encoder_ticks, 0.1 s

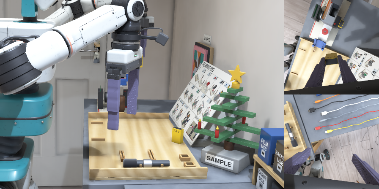R joints 133 82 -105 117 -71 111 -117, 329 -389 252, 0 0 -100, -42 -91 0, 128. L joints 132 56 -117 78 -70 103 -40, 479 408 291, 0 -1 -100, 86 51 0, 37. Torso joints 382. Base. Camera 219 -1315 535, 16 96 -24, 99 -15 5
3556,2978,857,3381,1236,3316,718,128,3547,2681,716,2935,1256,3216,1590,37,382,0,0,2048

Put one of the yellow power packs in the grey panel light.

3557,2978,857,3381,1236,3317,718,128,3584,2704,707,2891,1238,3265,1691,23,382,0,0,2048
